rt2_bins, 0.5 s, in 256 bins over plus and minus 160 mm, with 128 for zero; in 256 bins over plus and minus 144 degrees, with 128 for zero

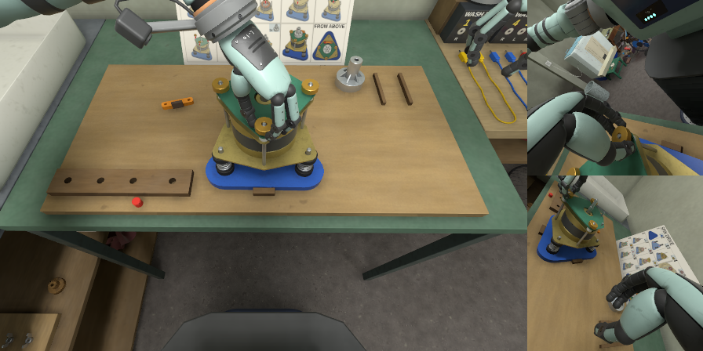R 495 -303 1024, 0 0 -100, 59 81 0, 29, tips 12 18 105, 20 60 105, 6 60 105. L 421 0 986, 1 0 -100, 57 82 0, 18, tips 15 -24 104, 21 -54 105, 4 -55 105. Base. Head 0 46. Camera 202 -1 1239, 49 0 -87, 0 -100 0

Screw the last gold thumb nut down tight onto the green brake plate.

0 128 128 128 128 128 128 163 128 128 128 128 128 128 128 128 128 128 128 128 128 128 146 175 129 139 130 129 122 129 128 122 129 128 128 128 128 128
